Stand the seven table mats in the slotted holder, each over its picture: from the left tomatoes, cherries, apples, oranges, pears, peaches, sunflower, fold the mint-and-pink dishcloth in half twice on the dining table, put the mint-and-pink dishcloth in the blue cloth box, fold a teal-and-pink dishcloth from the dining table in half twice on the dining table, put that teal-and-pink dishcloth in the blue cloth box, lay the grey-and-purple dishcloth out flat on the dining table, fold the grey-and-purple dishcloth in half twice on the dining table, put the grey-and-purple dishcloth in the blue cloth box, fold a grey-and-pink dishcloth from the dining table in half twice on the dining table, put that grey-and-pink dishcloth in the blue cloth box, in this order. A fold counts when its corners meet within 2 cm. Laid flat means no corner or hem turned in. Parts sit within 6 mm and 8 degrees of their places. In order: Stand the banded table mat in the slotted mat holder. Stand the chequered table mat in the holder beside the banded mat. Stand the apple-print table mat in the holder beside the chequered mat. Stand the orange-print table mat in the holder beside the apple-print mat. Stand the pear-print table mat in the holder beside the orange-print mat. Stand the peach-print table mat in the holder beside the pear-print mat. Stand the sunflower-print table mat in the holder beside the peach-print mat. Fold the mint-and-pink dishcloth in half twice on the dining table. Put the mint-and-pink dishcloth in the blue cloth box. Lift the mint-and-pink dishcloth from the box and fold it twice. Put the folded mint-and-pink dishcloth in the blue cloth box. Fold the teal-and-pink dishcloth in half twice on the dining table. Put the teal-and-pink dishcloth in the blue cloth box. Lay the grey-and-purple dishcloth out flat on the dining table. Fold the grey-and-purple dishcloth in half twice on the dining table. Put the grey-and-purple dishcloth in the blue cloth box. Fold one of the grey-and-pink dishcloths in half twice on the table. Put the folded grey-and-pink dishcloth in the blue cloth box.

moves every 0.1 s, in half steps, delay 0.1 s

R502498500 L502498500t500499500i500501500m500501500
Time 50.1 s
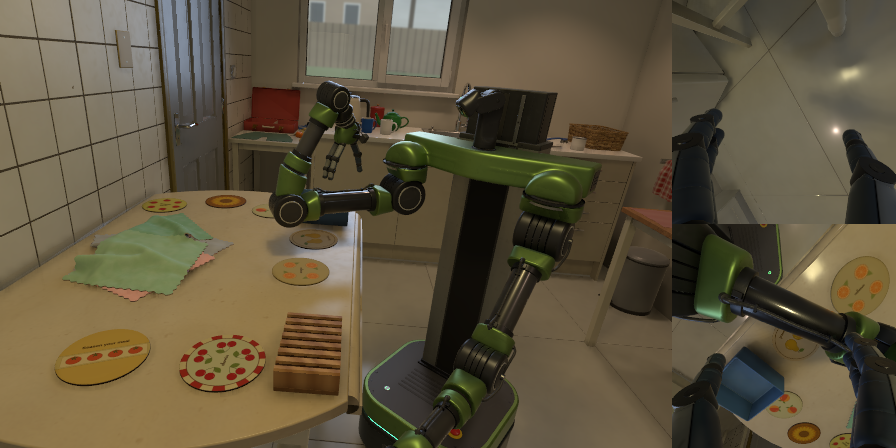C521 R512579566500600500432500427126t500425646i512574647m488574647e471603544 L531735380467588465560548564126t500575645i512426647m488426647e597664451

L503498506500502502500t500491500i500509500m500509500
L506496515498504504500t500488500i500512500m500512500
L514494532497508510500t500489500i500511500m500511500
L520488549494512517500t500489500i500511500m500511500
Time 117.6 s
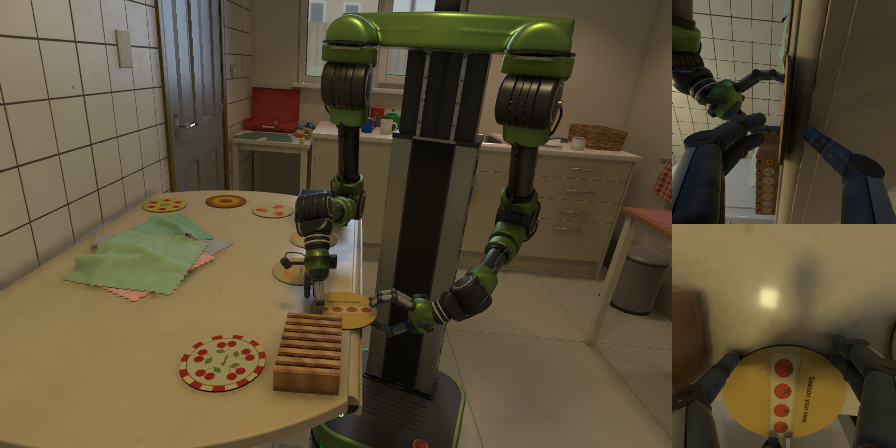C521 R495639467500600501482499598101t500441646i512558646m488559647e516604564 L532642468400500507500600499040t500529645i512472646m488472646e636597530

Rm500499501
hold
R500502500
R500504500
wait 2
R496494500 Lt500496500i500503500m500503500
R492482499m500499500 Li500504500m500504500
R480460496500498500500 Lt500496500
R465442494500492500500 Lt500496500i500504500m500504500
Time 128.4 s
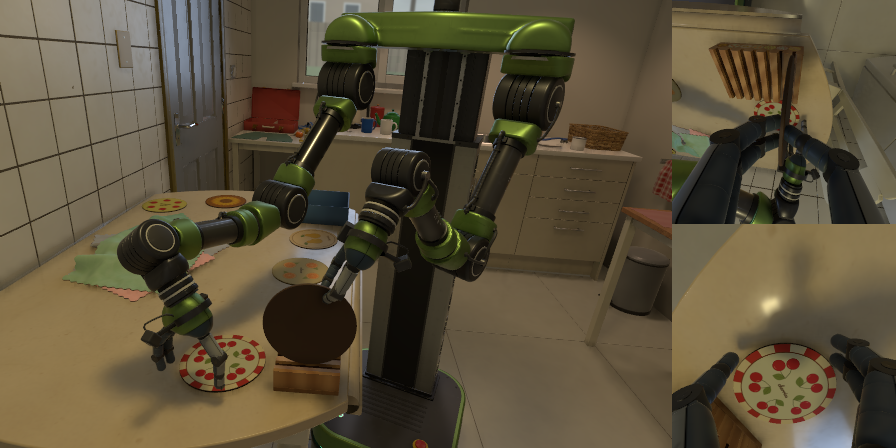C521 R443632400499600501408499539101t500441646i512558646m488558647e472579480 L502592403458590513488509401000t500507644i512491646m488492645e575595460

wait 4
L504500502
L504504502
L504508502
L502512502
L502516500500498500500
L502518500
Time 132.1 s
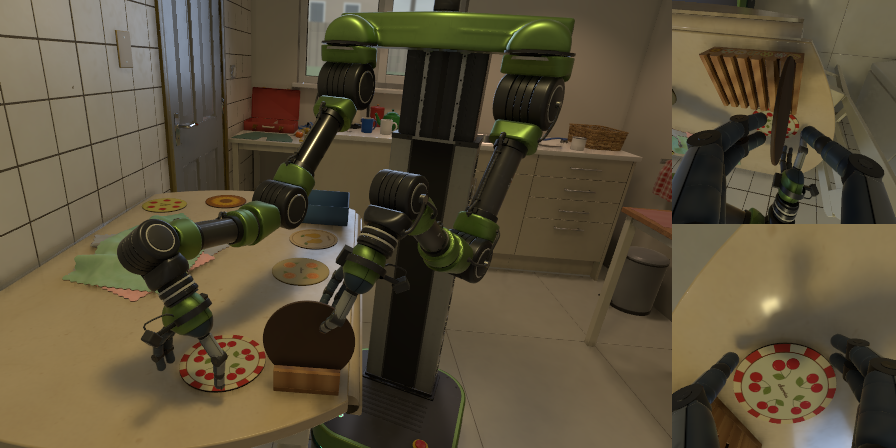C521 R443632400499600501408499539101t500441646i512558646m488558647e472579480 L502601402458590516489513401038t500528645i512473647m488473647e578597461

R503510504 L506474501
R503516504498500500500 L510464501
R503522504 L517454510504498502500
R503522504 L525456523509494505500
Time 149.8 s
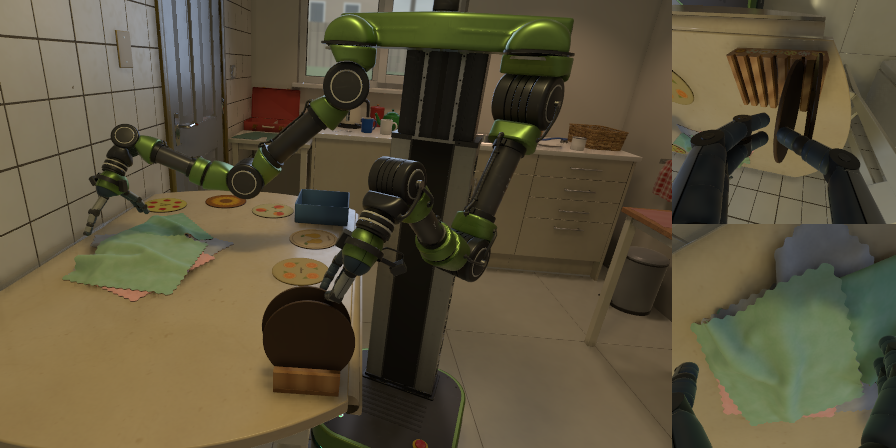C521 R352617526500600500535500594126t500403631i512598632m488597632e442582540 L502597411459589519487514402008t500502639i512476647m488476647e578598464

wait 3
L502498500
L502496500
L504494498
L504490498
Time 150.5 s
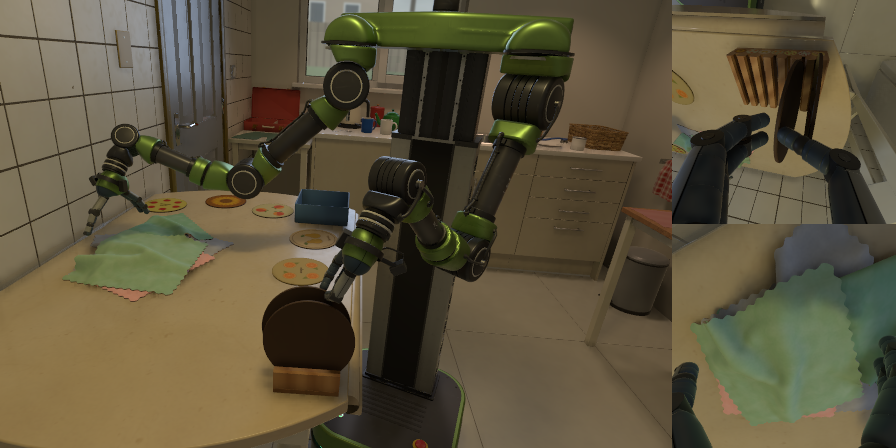C521 R352617526500600500535500594126t500403631i512598632m488597632e443582540 L502597411459589519487514402009t500502639i512476647m488476647e577598464

L506482499
L508476499
L510472499
L510470499
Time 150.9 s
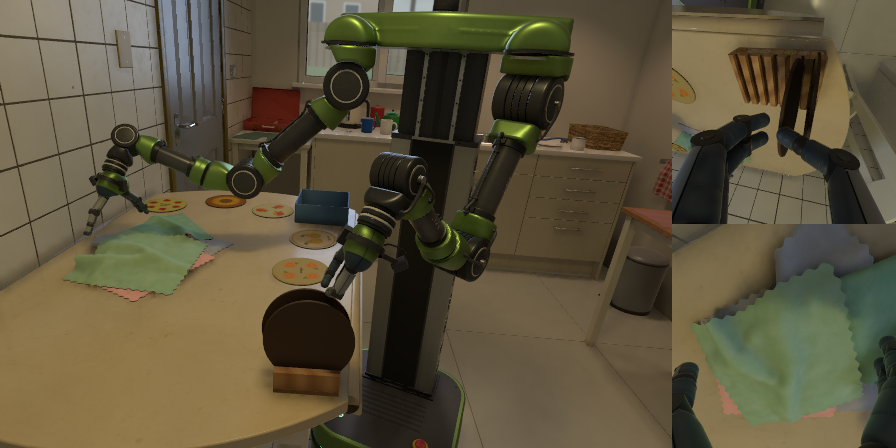C521 R352617526500600500535500594126t500403631i512598632m488597632e443582540 L503594410459589519487514402008t500501638i512476647m488476647e577597462

L510474499
L508480501
L506488501
hold
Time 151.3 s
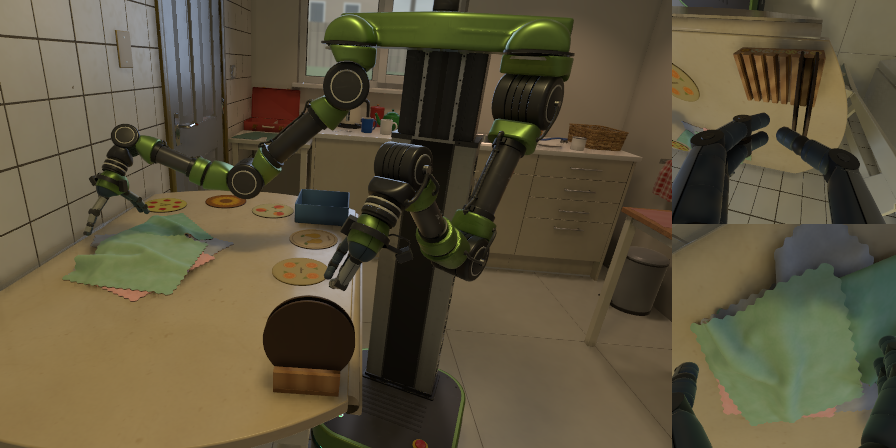C521 R352617526500600500535500594126t500403631i512598632m488597632e443582540 L504590410459589519487514402008t500501638i512476647m488476647e576596461

hold
hold
L510500503502498502500t500520507i500502500m500502500
L520500504506496503500t500526507i500499500m500499500
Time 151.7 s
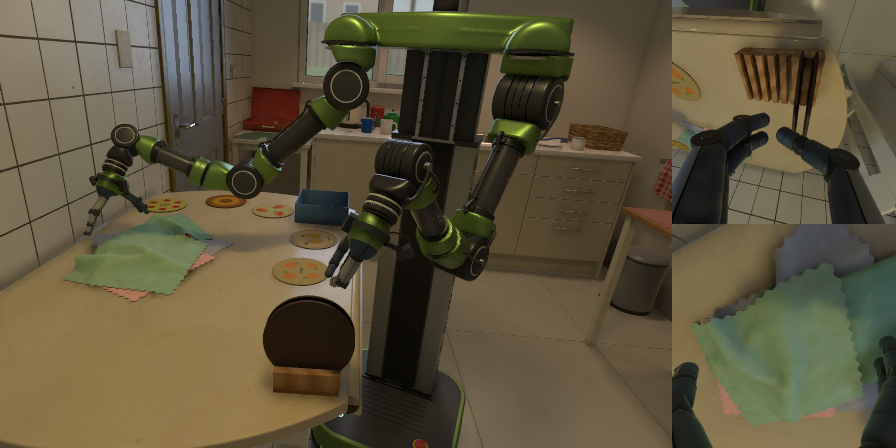C521 R352617526500600500535500594126t500403631i512598632m488597632e443582540 L504590410459589519487515402011t500504640i512476647m488476647e576596461

L537504509513490508500
L553506512519486510500
L566510518525482513500
L576512521528478516500t500501500
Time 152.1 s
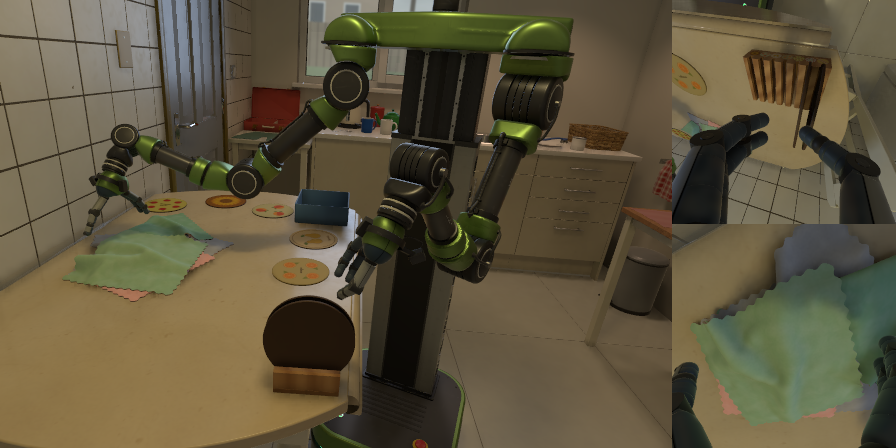C521 R352617526500600500535500594126t500403631i512598632m488597632e443582540 L511591412453585524493523403034t500526645i512475647m488475647e581599462

L579516526530476516500
L579522528532476516500
L575528531532476516500
L573534533532476518500
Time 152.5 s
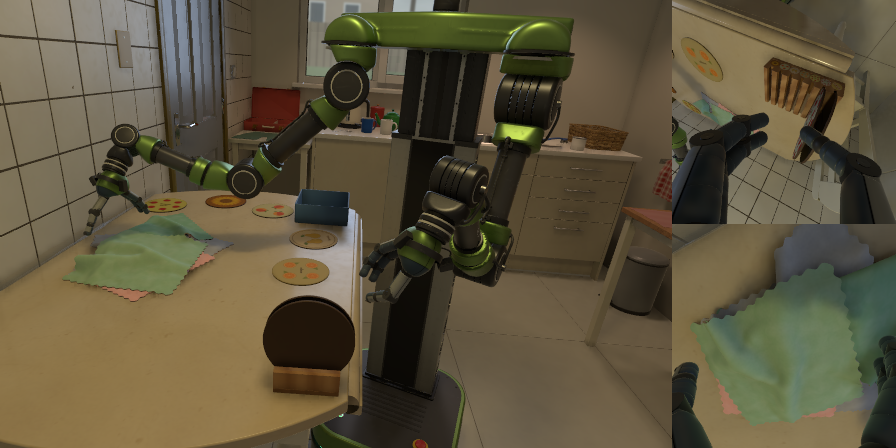C521 R352617526500600500535500594126t500403631i512598632m488597632e442582540 L524594417441575531504541409034t500526645i512475647m488475647e593604468

L570538535532476518500
L570540535532476518500
L568542536532476516500
L568544538532476516500
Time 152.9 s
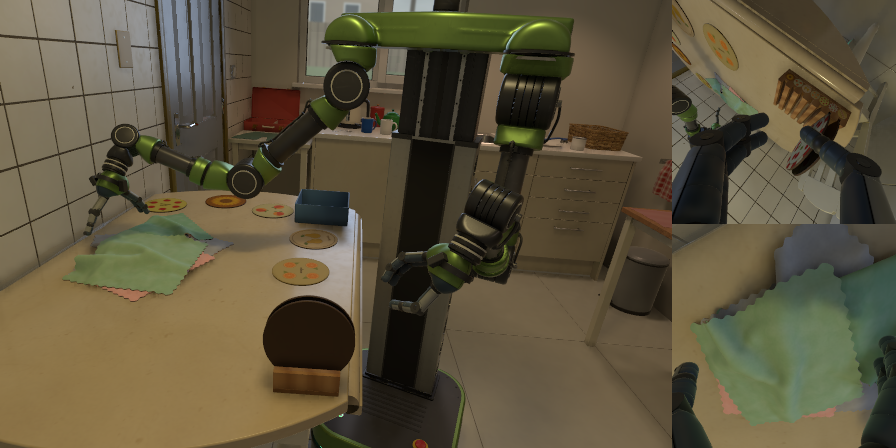C521 R352617526500600500535500594126t500403631i512598632m488597632e442582540 L536601423429561534511558419034t500526645i512475647m488475647e603607481

L566546538532476516500
L566546536532476518500
L568548535532478518500
L569548531532476518500
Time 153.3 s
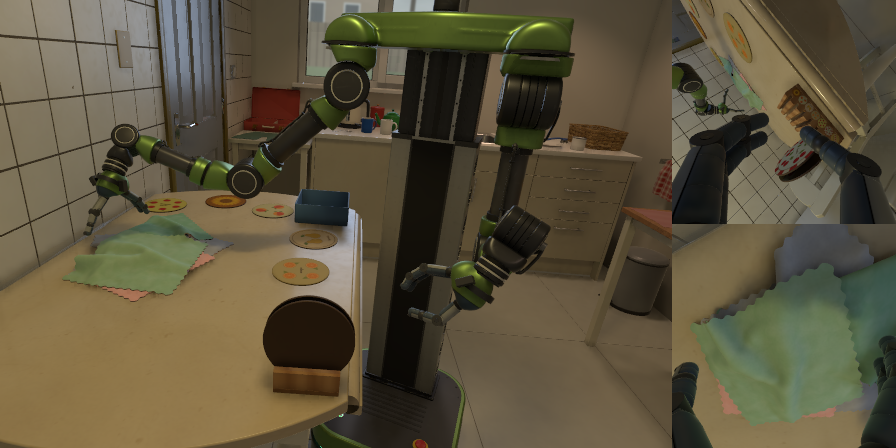C521 R352617526500600500535500594126t500403631i512598632m488597632e442581540 L547608429418547534515574434034t500526645i512475647m488475647e610608496

L569550527532476516500
L570550523530476516500
L572552517530476516500
L575554511530476516500
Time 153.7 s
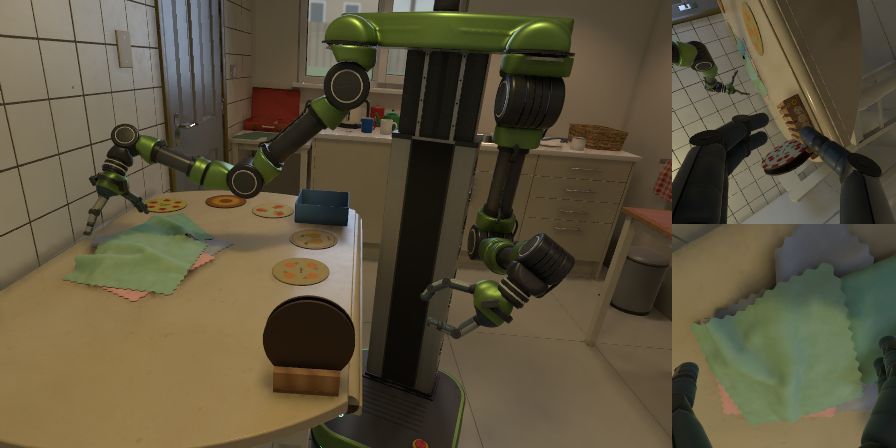C521 R352617526500600500535500594126t500403631i512598632m488597632e442581540 L560618433409531528515587453034t500526645i512475647m488475647e610607508

L576558503532476516500
L579558498532476518500
L579560494532476518500
L582560488530476516500
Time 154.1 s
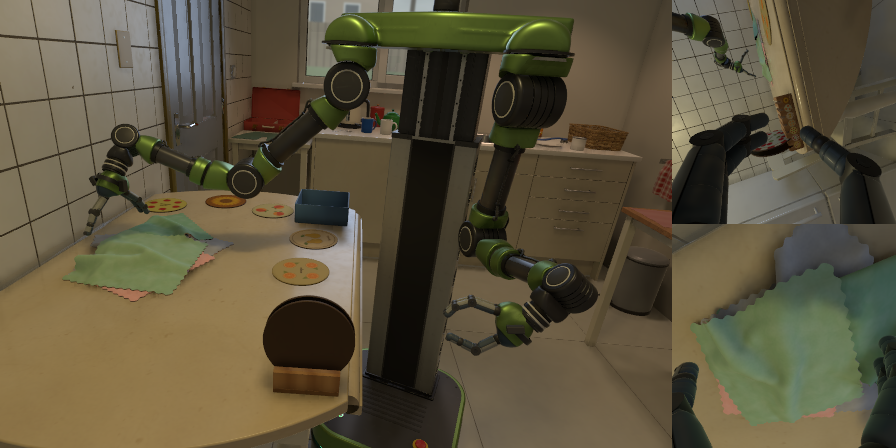C521 R352617526500600500535500594126t500403631i512598632m488597632e442581540 L571626432404518520511595471034t500526645i512475647m488475647e606607510

L582562486530478516500
L583562484530478516500
L576558485528478516500
L566550486527480513500
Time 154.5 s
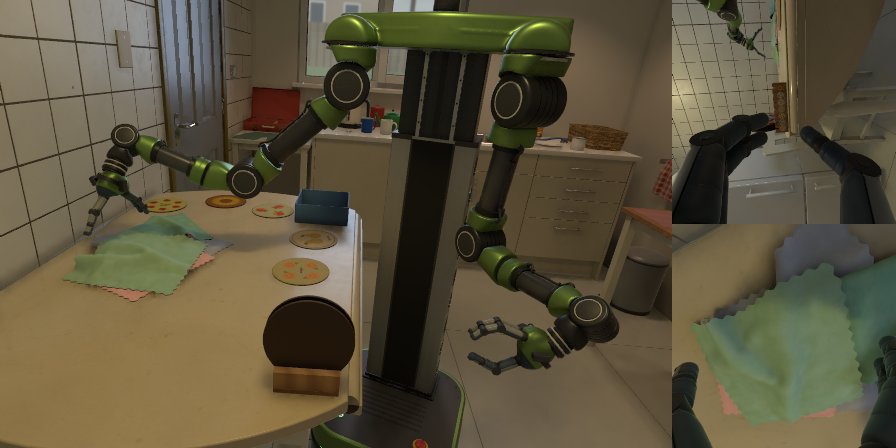C521 R352617526500600500535500594126t500403631i512598632m488597632e442581540 L586638429400504507503600492034t500526645i512475647m488475647e604608504

L550538490519486508500
L535524494513492506500
L519512496
hold
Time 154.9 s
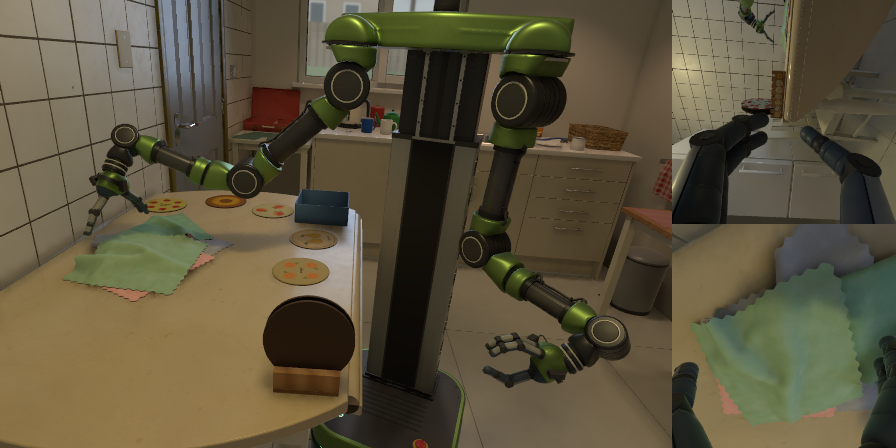C521 R352617526500600500535500594126t500403631i512598632m488597632e442581540 L592642427400500502500600499034t500526645i512475647m488475647e606608500

L504502500
hold
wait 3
B498498496
B493492484
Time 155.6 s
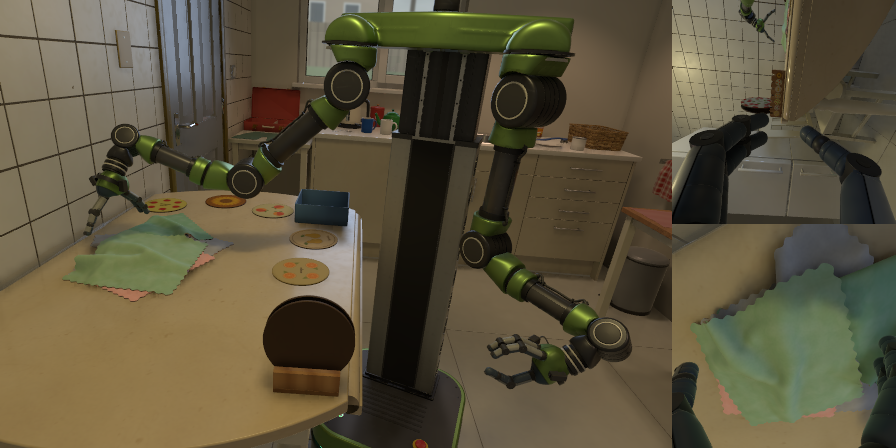C521 R352617526500600500535500594126t500403631i512598632m488597632e442581540 L592642427400500502500600500034t500526645i512475647m488475647e605608500

B486483467
B479474451
B473468440
B469465433
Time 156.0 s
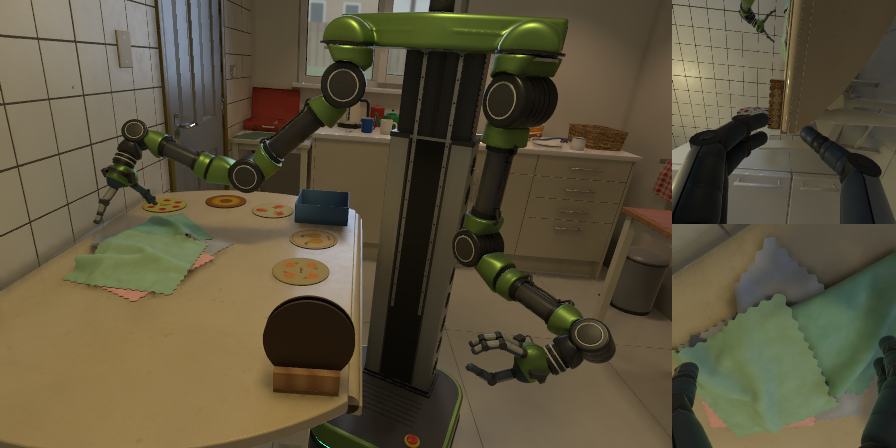C521 R349616558500600501545499589126t500403631i512598632m488597632e439582568 L576642434401500513500600500034t500526645i512475647m488475647e595608506

B469465431
B471467435
B475471443
B481478456
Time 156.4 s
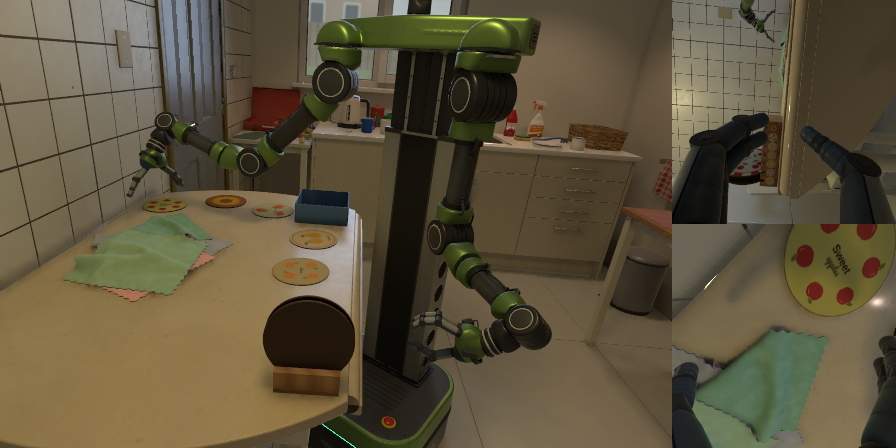C521 R350617624500600500563500578126t500403631i512598632m488597632e440582608 L547642455406500533500600499034t500526645i512475647m488475647e583608518

B488486472
hold
hold
hold
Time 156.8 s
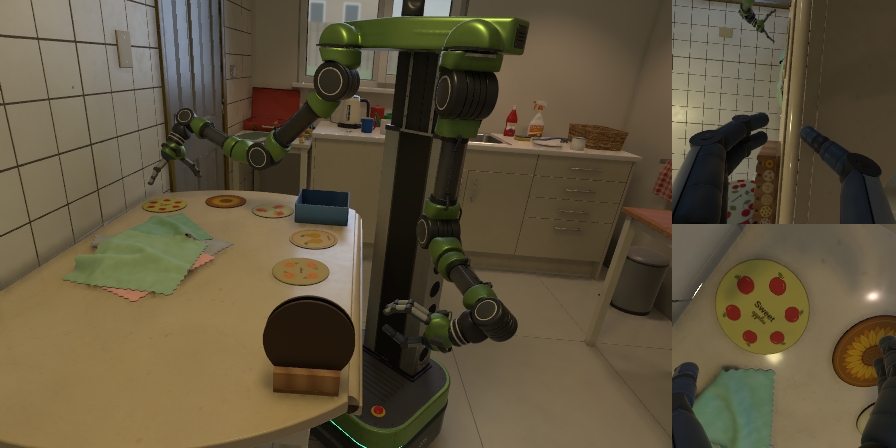C521 R353617638500600500567500575126t500403631i512598632m488597632e442582618 L541642460407500538500600499034t500526645i512475647m488475647e580608522

hold
hold
hold
hold
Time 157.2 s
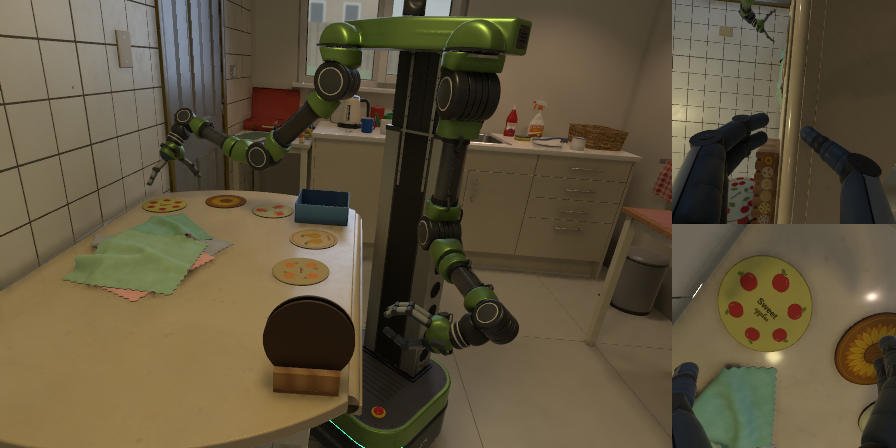C521 R353617638500600500567500575126t500403631i512598632m488597632e442581618 L541642459407500538500600499034t500526645i512475647m488475647e580608522

hold
hold
hold
hold
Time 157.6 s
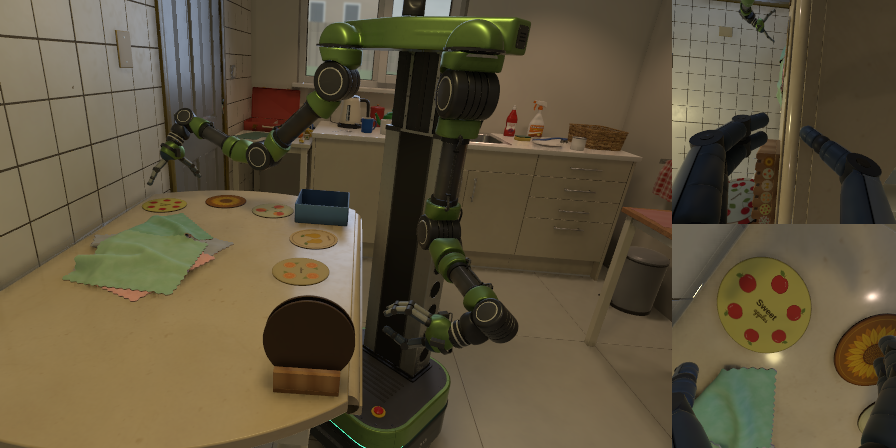C521 R353617637500600500567500575126t500403631i512598632m488597632e442581618 L541642459407500538500600499034t500526645i512475647m488475647e580608522

hold
R498504500
R492510499
R484524498500502500500
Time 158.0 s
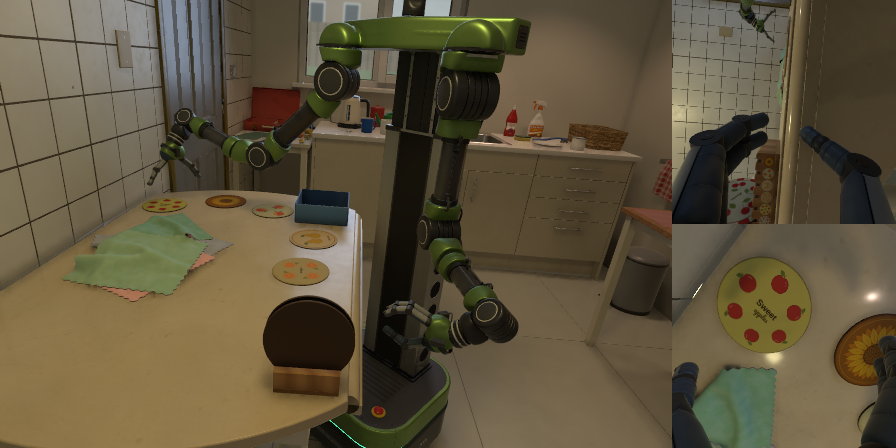C521 R353617638500600500567500575126t500403631i512598632m488597632e442581618 L541642460407500538500600499034t500526645i512475647m488475647e580608522

R476534499
R470544498500504500500
R466548498
R468548498502504502500
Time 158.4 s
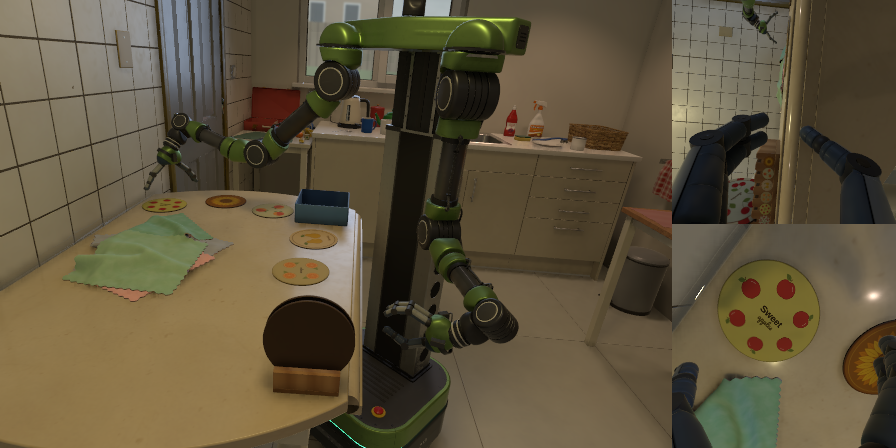C521 R347625637501600500568499573126t500403631i512598632m488597632e438578618 L541642459407500538500600499034t500526645i512475647m488475647e580608522

R474548497
R480546498
R488544501500502500500
R492540501
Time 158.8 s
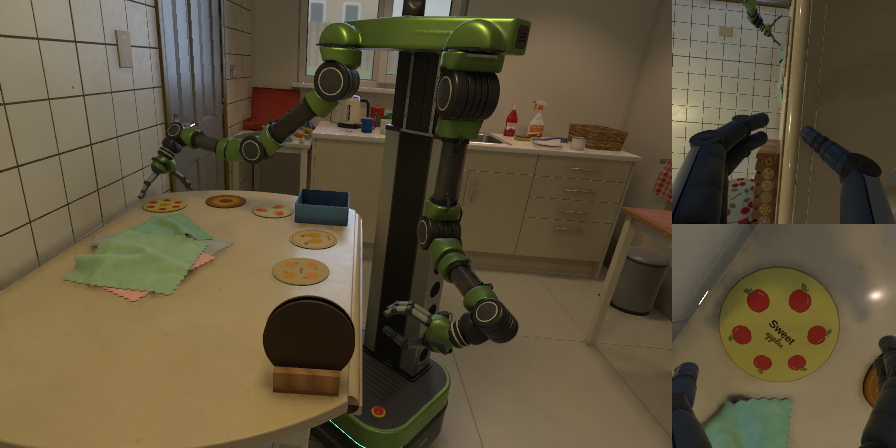C521 R343632637501600500569499573126t500403631i512598632m488597632e435575619 L541642459407500538500600499034t500526645i512475647m488475647e580608522

R496534502
R498526500
R500518500
R500512500
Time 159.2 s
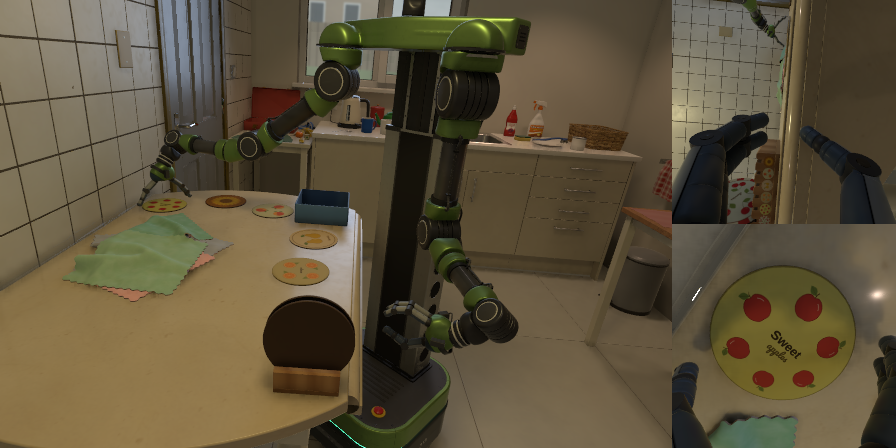C521 R342639637501600500569499572126t500403631i512598632m488597632e434573619 L541642459407500538500600499034t500526645i512475647m488475647e580608522

R502512500
R502508500
R502506500
hold
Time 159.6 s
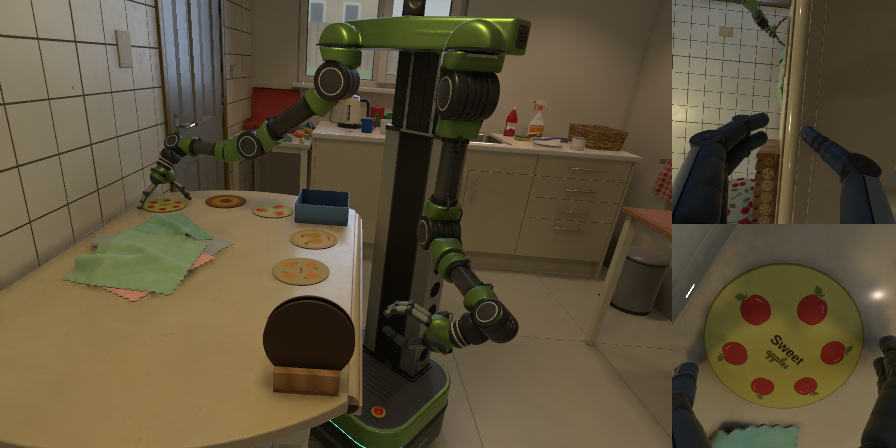C521 R342641637501600500569499572126t500403631i512598632m488597632e433572619 L541642459407500538500600499034t500526645i512475647m488475647e580608522

hold
hold
Rt500504503i500496502m500496502
Rt500505504i500495502
Ri500495502m500496502
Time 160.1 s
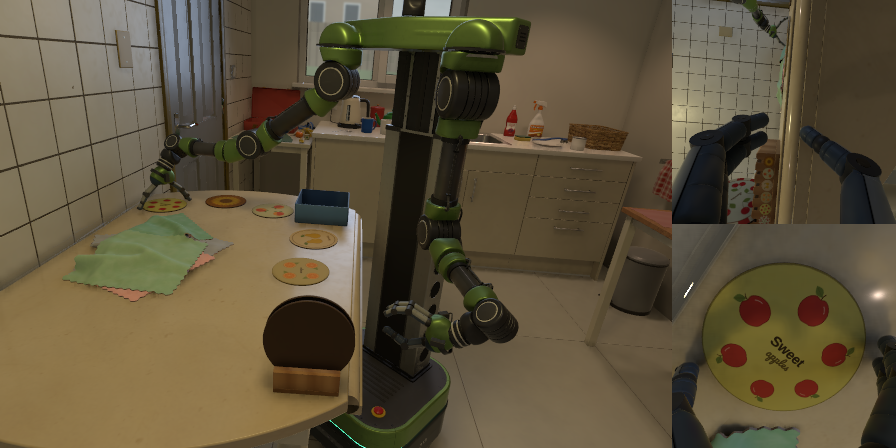C521 R342641637501600500569499572126t500406633i512594634m488594634e433572619 L541642459407500538500600499034t500526645i512475647m488475647e580608522

Rt500504502i500495503m500496502
Rt500503502i500496503m500496503
Rt500503502i500499501m500501500
Rt500506503i500498501m500499500
Rt500506504i500497502m500497501
Rt500499500i500499501m500497502
Rt500499500
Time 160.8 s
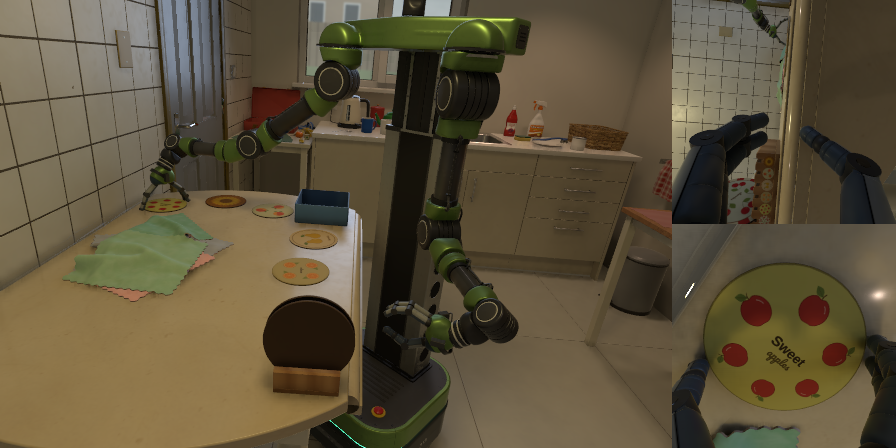C521 R342641637501600500569499572126t500411637i512589637m488589637e433572619 L541642459407500538500600499034t500526645i512475647m488475647e580608522

Rt500503501i500498501m500497502
Rt500504502i500496502m500496502
Ri500497502
Rt500504503i500497502m500497502
Rt500505503m500497502
hold
Rt500504502i500498501
Rt500502501m500498501
R504500500t500501501i500499501m500499501
R508500501
R514500502
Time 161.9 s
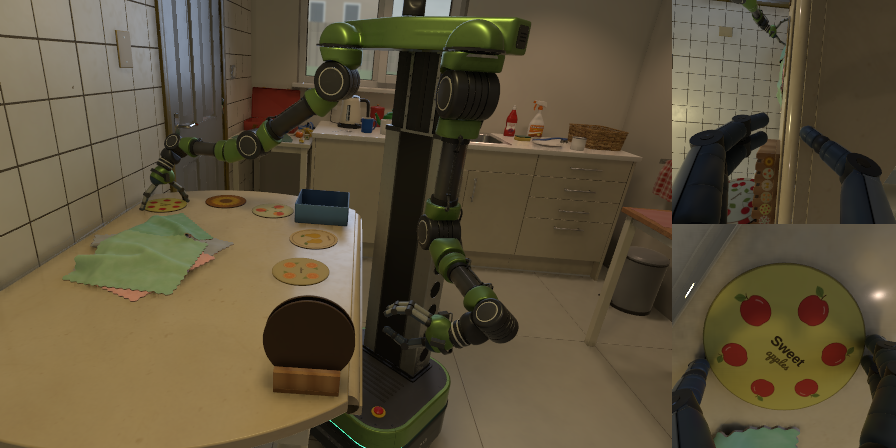C521 R342641637501600500569499572126t500411637i512589637m488588638e434572619 L541642459407500538500600499034t500526645i512475647m488475647e580608522

R526500505500498500500i500499500m500499500
R537500509t500502501
R545500512500496500500
R549498512
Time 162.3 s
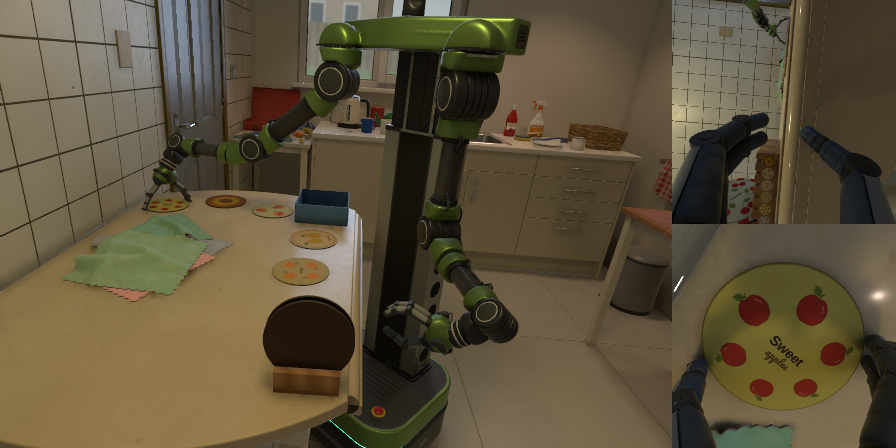C521 R346641638500600500569500573126t500411637i512588637m488588638e438578619 L541642459407500538500600499034t500526645i512475647m488475647e580608522

R547498512500496500500
R545498512
R535500510
R525500507500498498500
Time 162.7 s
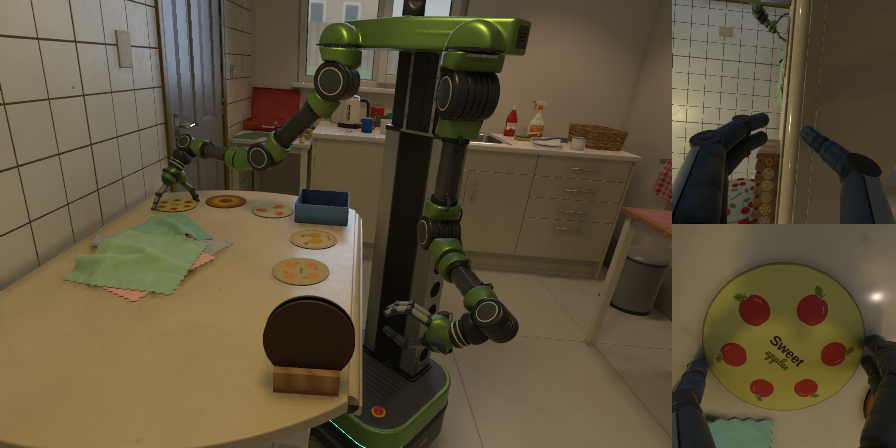C521 R353641640500600500567500574126t500411637i512588637m488588638e445584618 L541642459407500538500600499034t500526645i512475647m488475647e580608522

R516498504
hold
Ri500501500
Ri500500501
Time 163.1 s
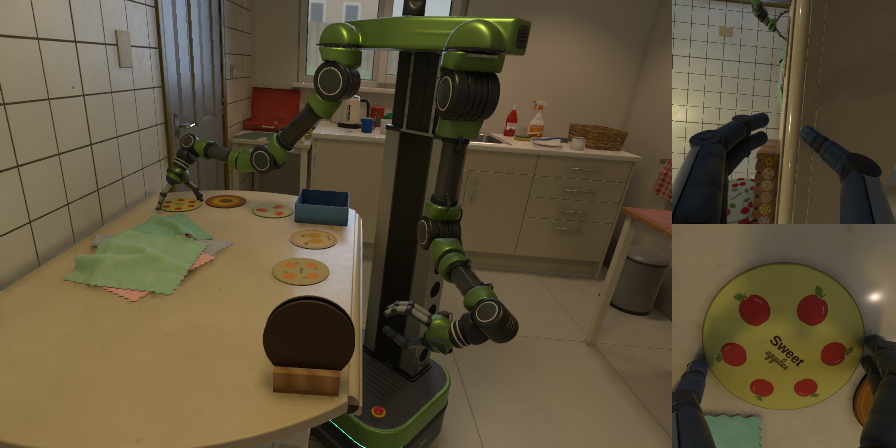C521 R355641641501600500567499575126t500411637i512589637m488588638e446584618 L541642459407500538500600499034t500526645i512475647m488475647e580608522

hold
R502500500t500501501
Ri500499500 L502502500
Re500486500 Le500486496
Re500472500 Le501472494
Re500460500 Le503462490
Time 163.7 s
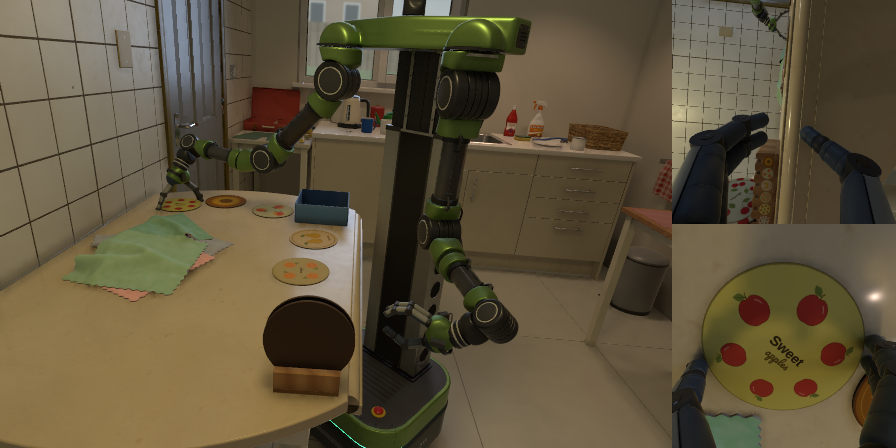C521 R355641641501600500567499575126t500410637i512588637m488588638e445583618 L541642459407500538500600499034t500526645i512475647m488475647e580606521

Re498456500 L502500500e501458490
Re498458500 Le501462490
Re498464500 L502498500e503468490
R502498500 L502498500e501478494
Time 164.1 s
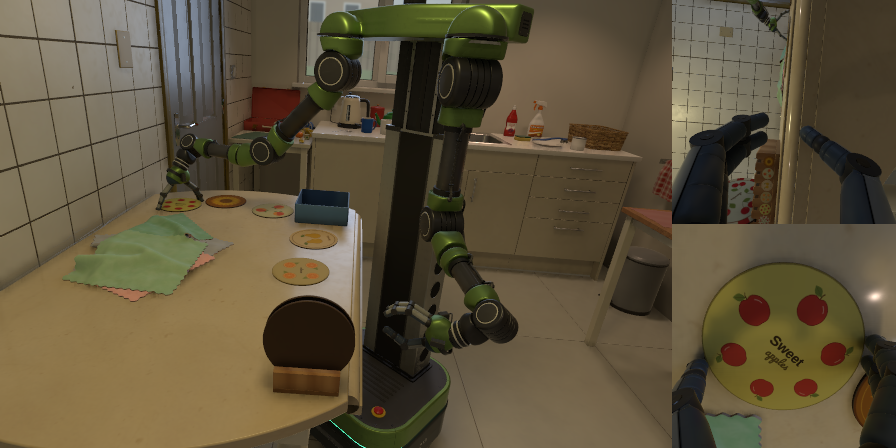C521 R355641641501600500567499575126t500410637i512588637m488588638e445575619 L541642459408500538500600500034t500526645i512475647m488475647e580600520

hold
hold
hold
R502498500502504500500
R502498500502508500500
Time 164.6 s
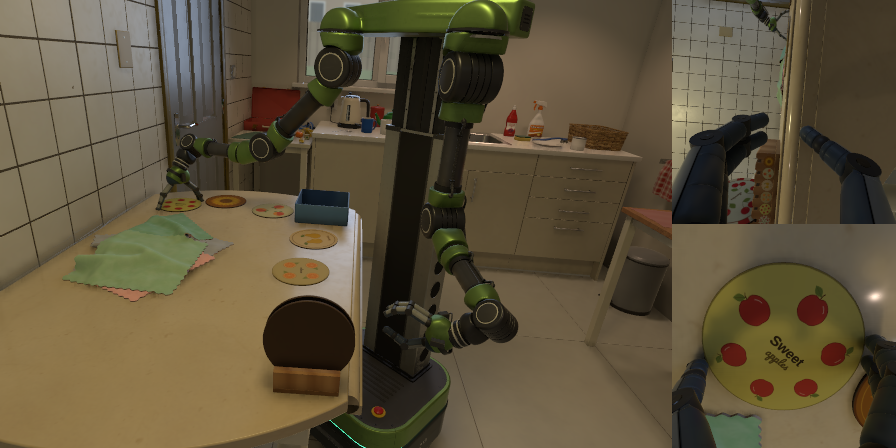C521 R355641641501600500567499575126t500410637i512588637m488588638e445574619 L541642459407500538500600499034t500526645i512475647m488475647e580598519

R502498500500516500500
R502498500500526500500
R504500500500534500500
R502498498500540500500
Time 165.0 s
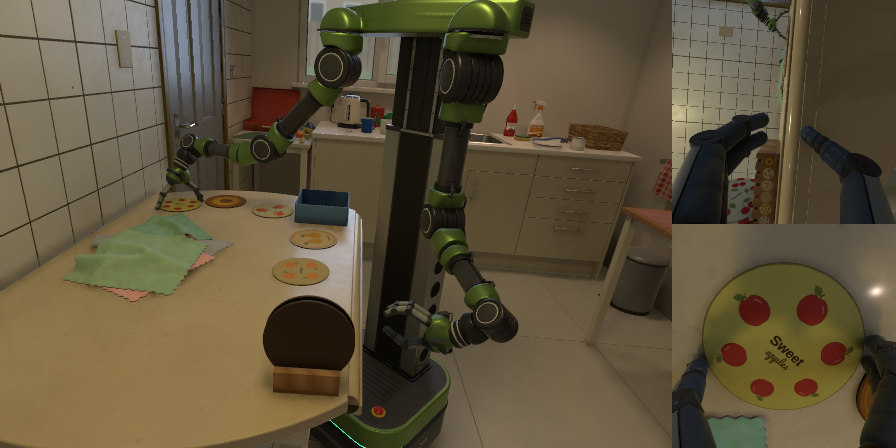C521 R355641641501600500576499565126t500410637i512588637m488588638e447576617 L541642459407500538500600499034t500526645i512475647m488475647e580598519

R502498498500542500500
R502500498500544500500
R502498500502544500500
R502498500502544500500
